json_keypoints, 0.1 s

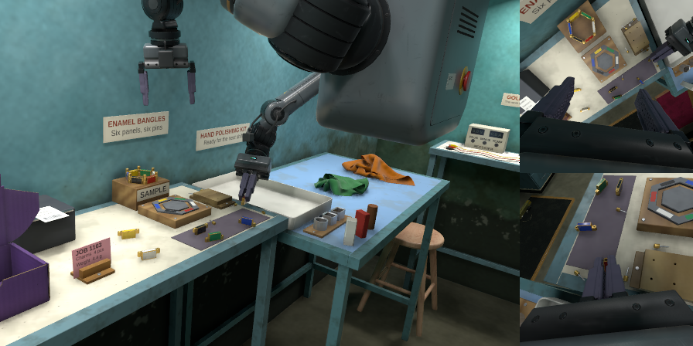R 409 -167 40, -29 71 -64, 93 37 0, 7. L 517 21 292, 0 -14 -99, -71 -70 10, 94. Base. Camera -237 770 436, 52 -81 -28, -82 -56 9
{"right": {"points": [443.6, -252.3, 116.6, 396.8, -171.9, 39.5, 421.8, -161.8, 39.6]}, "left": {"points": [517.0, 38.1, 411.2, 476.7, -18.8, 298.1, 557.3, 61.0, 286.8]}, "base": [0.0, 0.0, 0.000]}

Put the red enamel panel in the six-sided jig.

{"right": {"points": [447.8, -229.5, 137.6, 408.8, -145.9, 60.2, 427.8, -139.4, 60.2]}, "left": {"points": [517.1, 37.9, 411.7, 476.9, -18.9, 298.6, 557.5, 60.9, 287.3]}, "base": [-0.1, 0.1, 0.000]}
